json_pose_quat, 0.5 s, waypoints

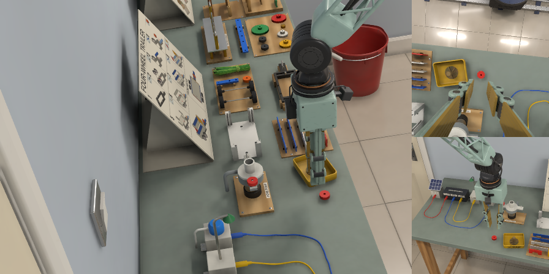R 854 -208 98, 1 0 -100, 3 100 0, 36. Camera 1065 984 1196, 2 -78 -62, -99 8 -14
{"arm": {"position": [0.854, -0.208, 0.098], "rotation": [0.006, 0.016, 1.000, 0.002], "gripper": 0.036}}

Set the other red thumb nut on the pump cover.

{"arm": {"position": [0.835, -0.208, 0.051], "rotation": [0.001, -0.168, 0.986, 0.001]}}
